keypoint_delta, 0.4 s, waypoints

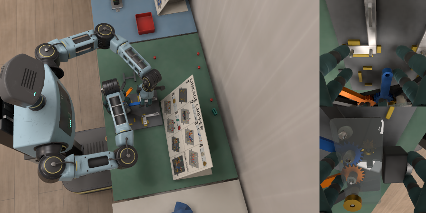R -234 1284 519, -4 100 4, -84 -1 -54, 84, tips 19 -48 131, 19 51 132, -19 52 132, -19 -48 132. L -110 1313 562, -26 97 -4, 18 0 -98, 59, tips 19 38 131, 19 -38 131, -19 -38 131, -19 37 131. Base. Camera 1371, -1 93 37, 100 2 0

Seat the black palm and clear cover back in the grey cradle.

R500498500488500492512501508t500523499i500458496m500466498r500537496 L500500503501499496500499505t500500500i500500500m500500500r500500500 B500500500
